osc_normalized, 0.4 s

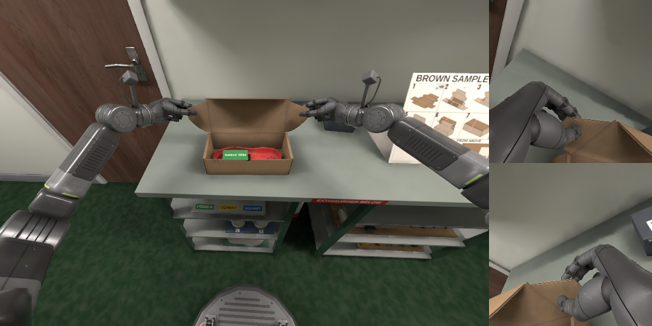R 648 -164 1007, 18 91 -38, 95 -26 -16, 19, tips 15 27 124, 24 61 125, 6 61 125, -10 40 66, -21 39 59. L 632 211 1005, 28 -88 -38, -92 -36 15, 2, tips 15 -38 125, 24 -54 126, 6 -55 126, -10 -40 66, -22 -39 59. Base. Head 3 45. Camera 103 5 1357, 66 4 -75, 6 -100 0

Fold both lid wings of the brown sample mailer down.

[0.000, 0.000, 0.000, 0.000, 0.000, 0.000, 0.92, 0.001, 0.035, 0.000, 0.000, -0.043, 0.001, 0.000, -0.042, 0.001, 0.000, 0.000, 0.000, 0.000, 0.000, 0.000, -0.003, -0.001, 0.000, 0.000, 0.000, 0.000, 0.99, 0.009, -0.094, -0.048, -0.013, 0.029, -0.024, -0.006, 0.033, -0.029, 0.000, 0.001, -0.016, 0.005, -0.001, -0.019, 0.000, 0.000, 0.000, 0.000, 0.000]
